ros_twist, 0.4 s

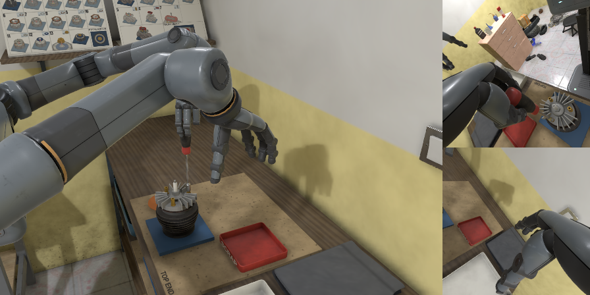R 516 -337 417, 0 1 -100, 94 35 0, 96, tips 17 -13 122, 29 106 123, 6 107 125, -18 107 121. L 550 11 354, 0 0 -100, 54 84 0, 26, tips 17 -26 123, 26 -71 124, 6 -67 123, -13 -40 64. Base. Camera 223 -862 738, 40 81 -43, 89 -45 -2

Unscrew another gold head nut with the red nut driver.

right_twist: {linear: {x: 0.000, y: 0.000, z: 0.000}, angular: {x: 0.00, y: 0.00, z: 0.00}}
right_gripper: {position: 0.096}
right_thumb: {thumb_x: 0.000, thumb_y: 0.000, thumb_z: 0.000}
right_index: {index_x: 0.000, index_y: 0.000, index_z: 0.000}
right_middle: {middle_x: 0.000, middle_y: 0.000, middle_z: 0.000}
right_ring: {ring_x: 0.000, ring_y: 0.000, ring_z: 0.000}
left_twist: {linear: {x: 0.001, y: 0.002, z: -0.001}, angular: {x: 0.01, y: 0.00, z: 1.95}}
left_gripper: {position: 0.010}
left_thumb: {thumb_x: 0.001, thumb_y: -0.006, thumb_z: -0.002}
left_index: {index_x: -0.001, index_y: 0.012, index_z: -0.004}
left_middle: {middle_x: 0.000, middle_y: 0.006, middle_z: -0.001}
left_ring: {ring_x: 0.000, ring_y: -0.001, ring_z: -0.007}
cmd_vel: {linear: {x: 0.000, y: 0.000}, angular: {z: 0.000}}
